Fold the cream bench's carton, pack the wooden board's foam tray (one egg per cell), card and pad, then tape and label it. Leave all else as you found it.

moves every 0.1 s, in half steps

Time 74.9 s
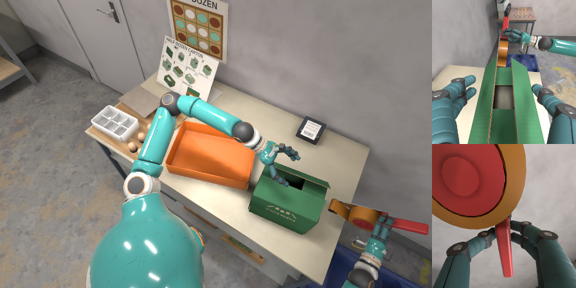C556 R653725314559487579449417524016t500483644i512515645m488516645e562735217 L565703356576557468456509411095t500557645i512445646m488444646e456673412

R483504488493484510500
hold
hold
Ri500483494
hold
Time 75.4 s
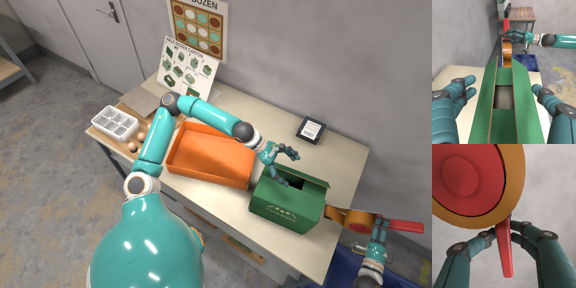C556 R651726312554492584451416523016t500483644i512515645m488516645e563727213 L565703356576557468456509411095t500557645i512445646m488444646e456673412

hold
hold
R501496499
hold
R500498500
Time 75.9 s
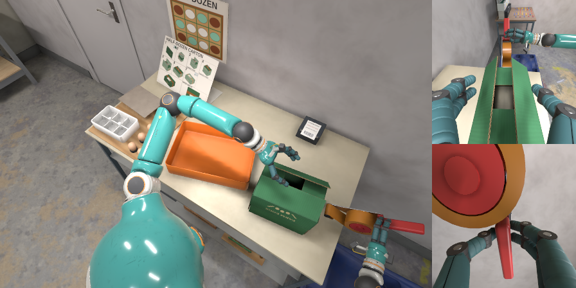C556 R651726312554492584451416523016t500483644i512515646m488516645e563727213 L565703356576557468456509411095t500557645i512445646m488444646e456673412

hold
L500504500
L496528501
L491554503
L491572503
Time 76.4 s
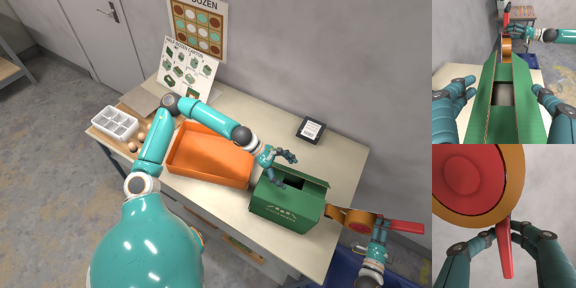C556 R651726312554492584451416523016t500483644i512515646m488516645e563727213 L564711356576557468456509411095t500557645i512445646m488444646e456675413

L493580504500498500500t500496500i500505500m500505500
L494574503t500495500i500506500m500506500e504524507
L496562498501500499500t500492500i500506500m500506500e503516506
L497552497t500497500i500506500m500501500e508518503
R497498503500500500500 L500550500501500501500t500499501m500504501
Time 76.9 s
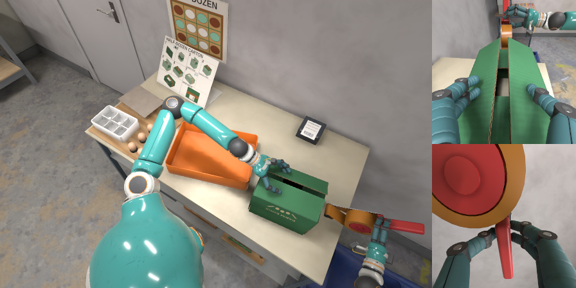C556 R651726312554492584451416524016t500483644i512515646m488516645e563727213 L563727356577556469456511411079t500548645i512452646m488451646e457681415

R485504517501500499500 L503548500t500502501m500503501
R472504529504500499500 L503542500t500497500i500505500m500507500
R471502525515502513500 L501534499t500495499i500507500m500508500
R477496516528502529500 Lt500494499i500507500m500508500
R484498512530500535500 Lt500492500i500505500
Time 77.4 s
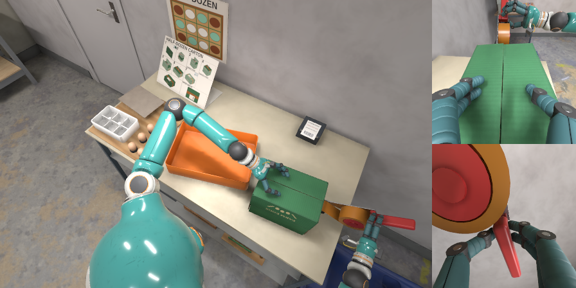C556 R645727317557488581461409513017t500482644i512513646m488518646e561736214 L563731356577556469456510411071t500545645i512460646m488454646e458685416

R491496514529498536500i500487494m500480492 Lt500490500i500504500m500509500
R503492509524498540500 Lt500490500i500503500m500509500
R508484506520498539500t500528485i500491495 Lt500494500i500501500m500506500
R506470503515498527500 L504518502503498503500t500500501i500498500m500503501
R500458506505496511500 Lt500504500i500496500m500501501
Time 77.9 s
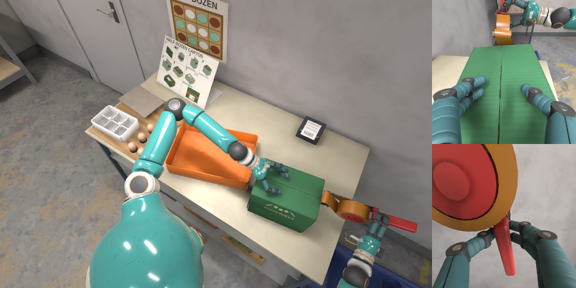C556 R647724317560490580484401499016t500482644i512514645m488516645e561736215 L563731356577556469457511411060t500538645i512462646m488458646e458685416

R500444503494498494500i500487495m500483493 Lt500505501i500495501m500499501
R499446501486500480500i500485494m500482492 L501518501t500506501
R487442507481500468500 Li500497500m500498501
R476438512477500461500 Lt500506501m500497501
R466436519477498458500
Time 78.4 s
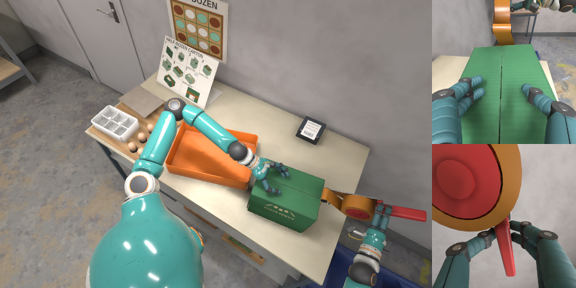C556 R642707319556488582459410515016t500483643i512515645m488517645e564725213 L563731356577556469457511410064t500539645i512457647m488459646e458685416

R460438522477500456500 Lt500507500i500499500
R456438523477500456500 Li500499500m500496500
R456444523478500457500
R451452524477500456500
R446464527477500456500
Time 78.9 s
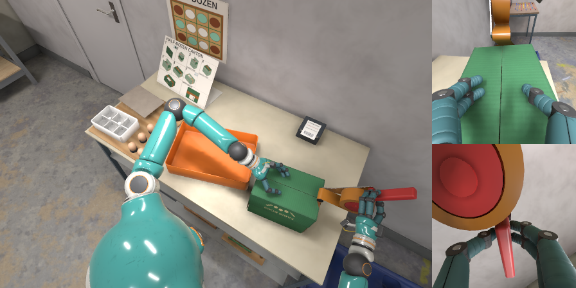C556 R631693325550484585429437531016t500483643i512515645m488517645e565718212 L563731356577556470457511410064t500539645i512456647m488459646e458685416

R444466528477500456500 Li500499500
R444468528477502456500e503460497
R444470528477502456500e503454500 Lt500507501
R444472528476500457500t500524488i500483493m500481492e501458501
R443482530476500457500e501464504
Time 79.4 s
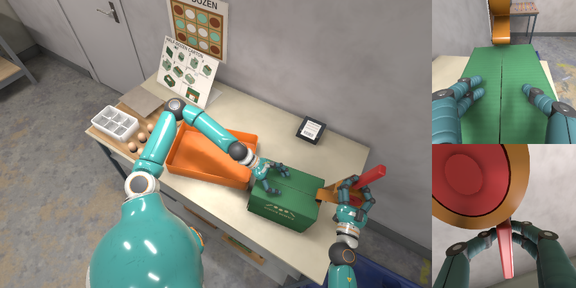C556 R613684334544484588410486542016t500484643i512516646m488517645e565708212 L563731356577556469457511410065t500539645i512455647m488459646e458685416

R440496530477502456500e501472504
R438498531479502454500
R438498531477500456500
R443502530480500461500
R447506526484498468500
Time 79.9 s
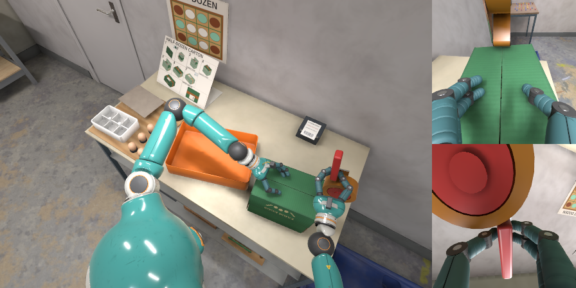C556 R596684342539486591414530542016t500484643i512517646m488517646e566701214 L563731356577556469457511411065t500539645i512455647m488459646e458685416

R457514522493496484500
R466518519502496496500t500522489i500480492m500480491
R468522516504494502500
R467526518503494506500
R466524519503496506500i500483493m500479491
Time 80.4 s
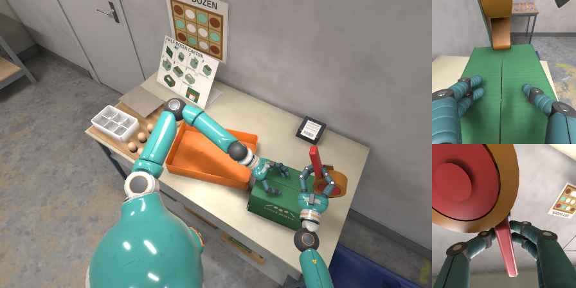C556 R585687347535484592414533538016t500483643i512515645m488518646e567704218 L563731356577556469457511410065t500540645i512455647m488459646e458685416

R460520522
R454516524
R454512524500498506500t500525487i500486494
R474510516
hold
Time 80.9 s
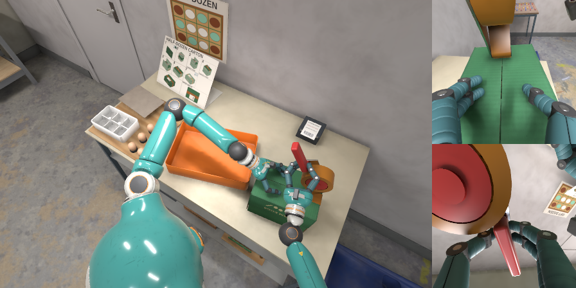C556 R575688352534484593414534537016t500483644i512514645m488518646e569706225 L563731356577556469457511410065t500540645i512455647m488459646e458685416

hold
hold
L508506506477490516500
L515496510454480530500t500507501i500499500m500496501
L518492516444476534500t500504500i500498500m500497501
L517492517440476532500t500504500i500497500m500495501
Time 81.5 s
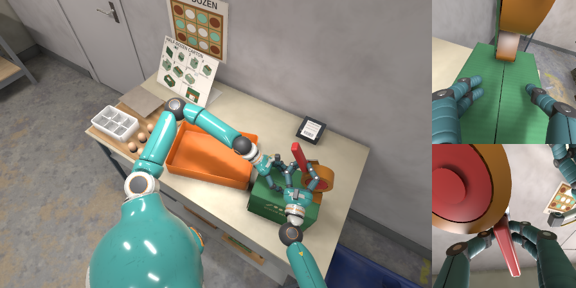C556 R575688352534484593414534537016t500483644i512514645m488518646e569706225 L565728357572558462468480407072t500546646i512455647m488459646e459684415

L518492519438476534500m500492501
L518494522438478534500i500497500m500490501
L519496523437478532500t500502500m500487501
L519498526438478531500m500485500
L518502527438480531500m500483500
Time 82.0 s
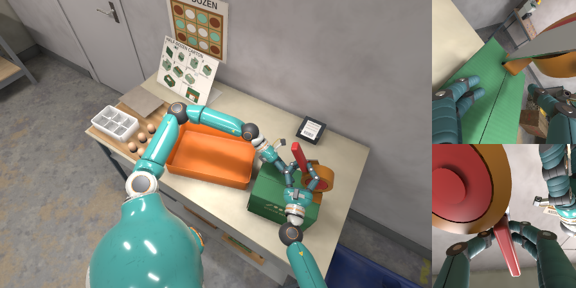C556 R575688352534484593414534537016t500483644i512514645m488518646e569706225 L570724363566552446500428431077t500550646i512451647m488459646e460693416

Ri500487495m500478490 L519504529438480531500t500501500i500498500m500481500
L519508532438478531500t500502500m500479499
R498512504 L516512529441480528500m500479498
R477512514 L509516519463488519500t500501500m500480497
R453512523500498506500 Lm500481496
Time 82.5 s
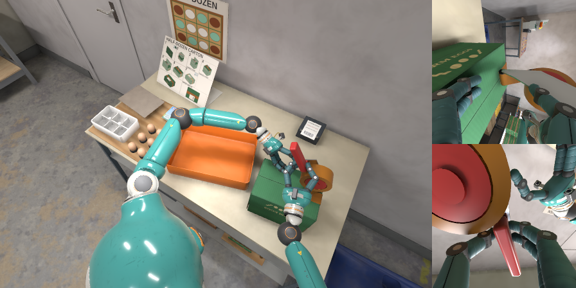C556 R574688352534484593414534537016t500483644i512514645m488518645e569706226 L574721369566539435528408473081t500552646i512454647m488453648e462701417

R443512527 L501518501496500501500i500494500m500481496
R441514528498498504500 Li500493499m500481495
R441512528e503500550 L499520501i500492499
R443512530498498507500e503500552 Li500492499
R441512528498498507500e501504557 Li500491499m500481495e497506500
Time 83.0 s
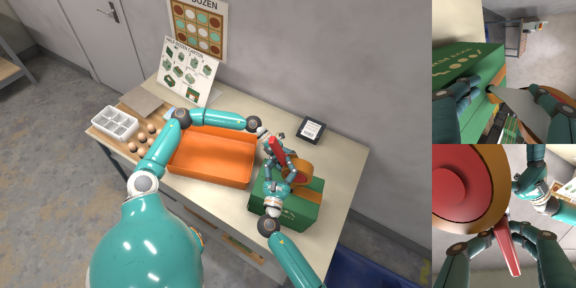C556 R556689360532484593414536536016t500483644i512514645m488518645e570705238 L574721369566538435529407475082t500552646i512453647m488451647e462701417

R441516528e497506561 Li500491499
R440514530498498504500 Li500490499
R441516531497498503500 Li500490499m500481496
R443518530496498501500
R441518531497498500500 Li500490499
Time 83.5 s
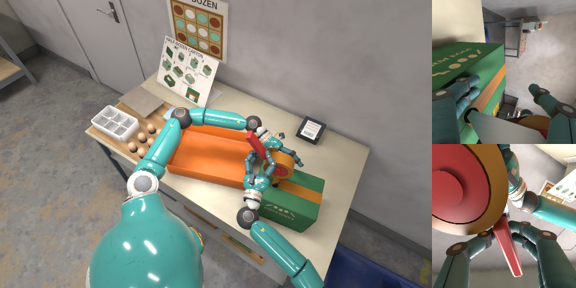C556 R540690367531485594415540534017t500483644i512514645m488519645e569705254 L574721369566538435529407475083t500552646i512452647m488450647e462700417

R441518531497498500500 Li500489498m500481496
R443520533497500500500
R444518531496500498500 Li500489498
R446518530494500497500
R453514526490502487500e476478553 Li500488498
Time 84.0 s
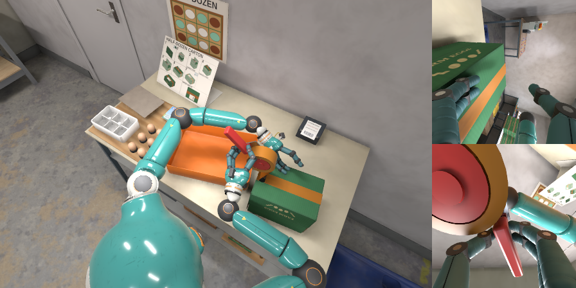C556 R524693374530486595419549532017t500483644i512514645m488519645e564704271 L574721369566538435529407475084t500552646i512451647m488450647e462700417

R460512522485504473500e476460545
R466520519481504466500e476458536
R468530519481504460500e475462535
R468532519483504456500t500521489i500479491 Li500488498
R468540516480504456500 Li500488498
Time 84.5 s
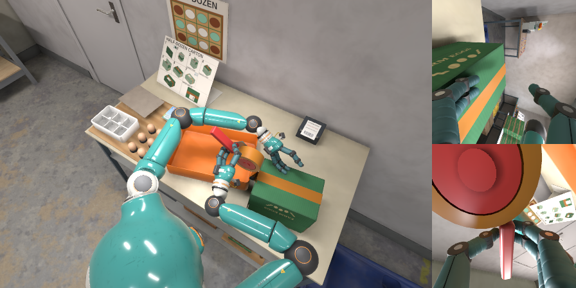C556 R513699379530492595443578525016t500486642i512519647m488519646e557694282 L574721369566538435528407475084t500552646i512451647m488449647e462700417

R468540516479504454500
R467542518479504451500
R466546519479502451500t500519491i500476490m500477490 Li500487498
R464552517479502451500
R464556517480504453500 Li500487497
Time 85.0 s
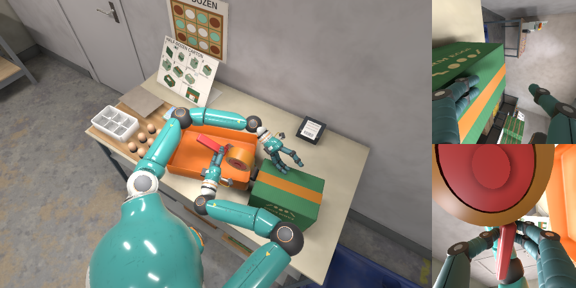C556 R503711384530497595482598509016t500487642i512521647m488518646e547688294 L574721369566537435528407475085t500552646i512450647m488449647e462700417

R466558519480504456500 L497524503
R466560519484502463500 Lm500483496
R466560516488500473500e449508543
R477558511489500480500
R490552507493500487500 Lm500484496
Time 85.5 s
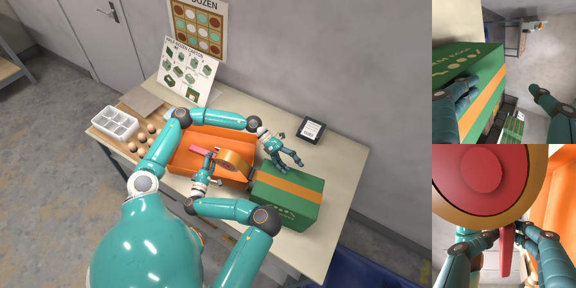C556 R495727388531500595512599496016t500487642i512520647m488519646e534689305 L574721369566537435528407475085t500552646i512450647m488449647e462700417

R498534504t500518492m500476489
R499512501497500497500 Li500487498
Li500486498
hold
Lm500485497
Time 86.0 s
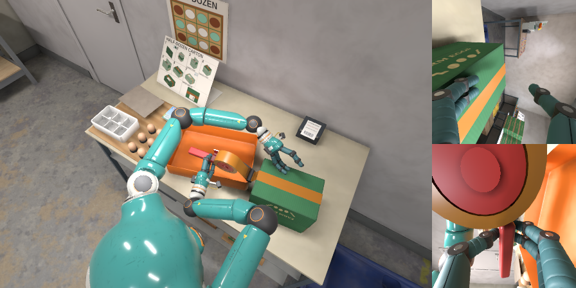C556 R494732388532500595515599495016t500486642i512519647m488518646e533692307 L574720369566538435528407475085t500552646i512450647m488449647e462700417

hold
R503502503
R504502504
hold
Lm500486497
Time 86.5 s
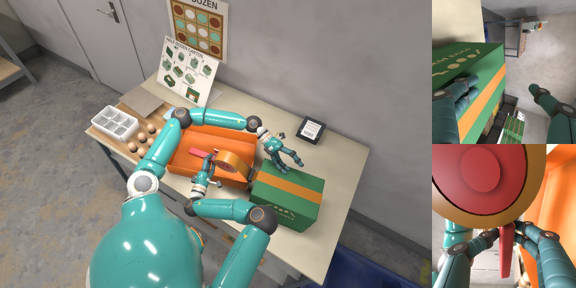C556 R494732388532500595515599495016t500486642i512519647m488518646e533692307 L574720369566538435528407475085t500552646i512449647m488449647e462700417

hold
hold
R513504502487498501500
R521506502476496504500t500518492i500476489m500476488
R521504499483498502500 Lm500487498
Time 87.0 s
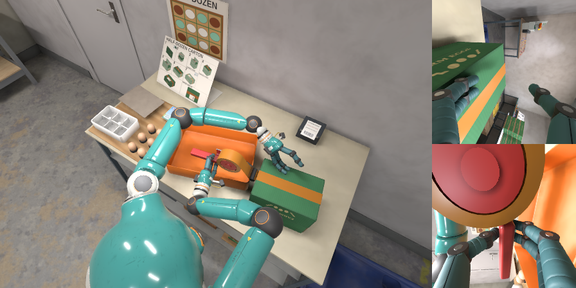C556 R497733388530511595512598485016t500486643i512519647m488518646e536689304 L574720369566538435528407475085t500552646i512449647m488449647e462700417

R516502496
R513502496500500503500
R514502498501502504500 Li500487497
R516502496503502506500
R517502495504502507500i500478491m500479490 Lm500487497
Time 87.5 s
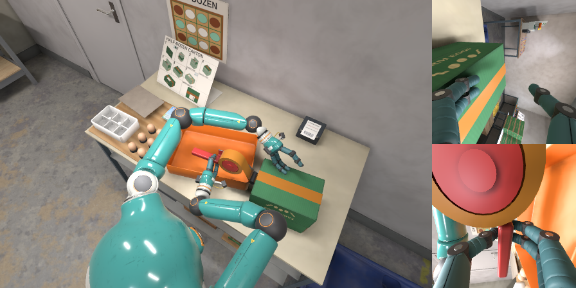C556 R498733387529511595507599486016t500485643i512518646m488516645e539690302 L574721369566537435528407475084t500552646i512451647m488449647e462700417

R517502495503502506500
R518502496503502506500
R516502496503502506500 Li500485497
R516502496501502504500i500476490
R514502498501502501500
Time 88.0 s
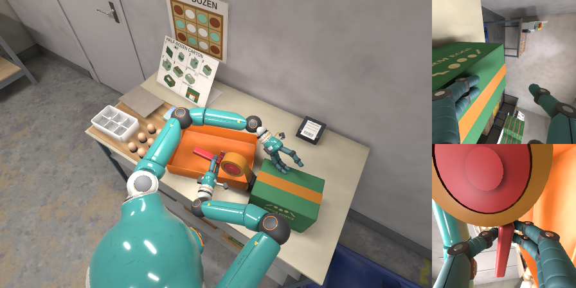C556 R500734387528510595499599490016t500485643i512519647m488516645e541693300 L574721369566537435528407475084t500552646i512451647m488450647e462700417

hold
Li500484497
Lm500486497
R510498499
R517488498504502504500 Li500484497
R523476495511502512500
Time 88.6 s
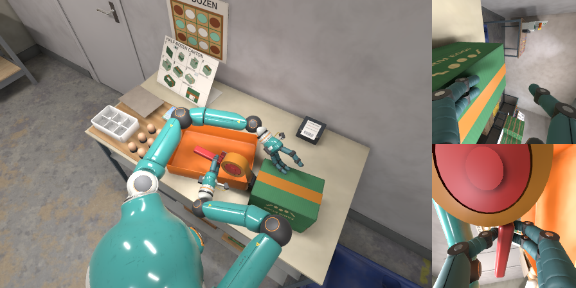C556 R501732386528508596494600493016t500485643i512519647m488516645e543694299 L574721369566537435528407475084t500552646i512451647m488450647e462700417

R526472495514502514500 Li500483497
R523470495514502514500
R523470495514502514500e515502483
R521468496514502514500e513502485
R521468496514502514500e513504485
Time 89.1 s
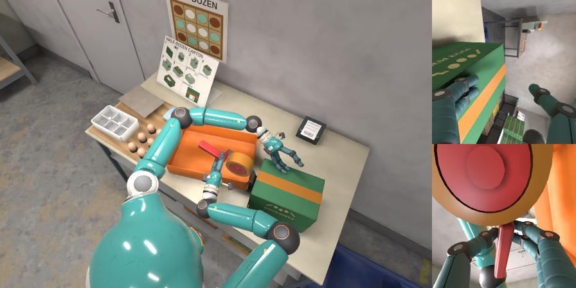C556 R506724385529499596476597508016t500485643i512519647m488516645e548696294 L574721369566537435528407475085t500552646i512450647m488449647e462700417

R521472496514502514500e513508485
R524472494512502516500e517506481
R524474491510502516500e520504478
R526476492508500514500e520502475
R526476492508500514500i500475488e518500475 Li500484496
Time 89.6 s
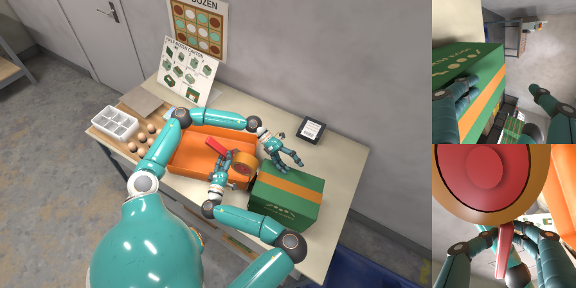C556 R512717382530494595460590519016t500485643i512519647m488516645e553699289 L574721369566538435528407475085t500552646i512449647m488449647e462700417

R527478491507500516500e515502475 Lm500487498
R524478491507500516500e518502475 Li500485496
R526478492507500516500e516502476
R527478491507500516500e515502475
R527476491508500514500e515502475 Lm500488498
